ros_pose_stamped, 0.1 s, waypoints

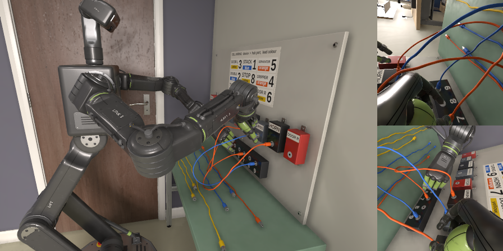R 561 -279 249, 57 -5 -82, 7 100 -2, 11, tips 15 28 124, 15 66 126, 6 43 73, -10 40 66, -22 39 60. L 568 -95 134, 70 1 -71, -2 100 0, 11, tips 15 -28 124, 15 -66 125, 6 -43 74, -10 -40 66, -22 -39 59. Base. Camera 176 -890 497, 23 93 -29, 97 -24 2
right_pose: {position: {x: 0.5614, y: -0.2786, z: 0.2492}, orientation: {x: 0.031, y: 0.954, z: -0.018, w: 0.298}}
right_gripper: {position: 0.0112}
right_thumb: {thumb_x: 0.0152, thumb_y: 0.0282, thumb_z: 0.1242}
right_index: {index_x: 0.0149, index_y: 0.0661, index_z: 0.1256}
right_middle: {middle_x: 0.0063, middle_y: 0.0427, middle_z: 0.0727}
right_ring: {ring_x: -0.0101, ring_y: 0.0401, ring_z: 0.0658}
right_little: {little_x: -0.0215, little_y: 0.0391, little_z: 0.0605}
left_pose: {position: {x: 0.5680, y: -0.0954, z: 0.1341}, orientation: {x: -0.010, y: 0.926, z: 0.004, w: 0.378}}
left_gripper: {position: 0.0115}
left_thumb: {thumb_x: 0.0152, thumb_y: -0.0281, thumb_z: 0.1242}
left_index: {index_x: 0.0153, index_y: -0.0659, index_z: 0.1252}
left_middle: {middle_x: 0.0065, middle_y: -0.0432, middle_z: 0.0736}
left_ring: {ring_x: -0.0098, ring_y: -0.0401, ring_z: 0.0659}
left_little: {little_x: -0.0215, little_y: -0.0394, little_z: 0.0591}
base: {forward: 0.0000, left: 0.0000, turn_left: 0.000}

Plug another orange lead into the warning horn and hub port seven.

right_pose: {position: {x: 0.5255, y: -0.2860, z: 0.2551}, orientation: {x: 0.128, y: 0.942, z: -0.054, w: 0.305}}
right_gripper: {position: 0.0111}
right_thumb: {thumb_x: 0.0153, thumb_y: 0.0275, thumb_z: 0.1242}
right_index: {index_x: 0.0149, index_y: 0.0659, index_z: 0.1254}
right_middle: {middle_x: 0.0058, middle_y: 0.0430, middle_z: 0.0726}
right_ring: {ring_x: -0.0102, ring_y: 0.0402, ring_z: 0.0660}
right_little: {little_x: -0.0213, little_y: 0.0391, little_z: 0.0602}
left_pose: {position: {x: 0.5214, y: -0.0960, z: 0.1601}, orientation: {x: -0.084, y: 0.920, z: 0.031, w: 0.381}}
left_gripper: {position: 0.0120}
left_thumb: {thumb_x: 0.0155, thumb_y: -0.0285, thumb_z: 0.1241}
left_index: {index_x: 0.0152, index_y: -0.0656, index_z: 0.1252}
left_middle: {middle_x: 0.0064, middle_y: -0.0432, middle_z: 0.0735}
left_ring: {ring_x: -0.0099, ring_y: -0.0401, ring_z: 0.0657}
left_little: {little_x: -0.0214, little_y: -0.0393, little_z: 0.0591}
base: {forward: -0.0005, left: 0.0000, turn_left: 0.000}
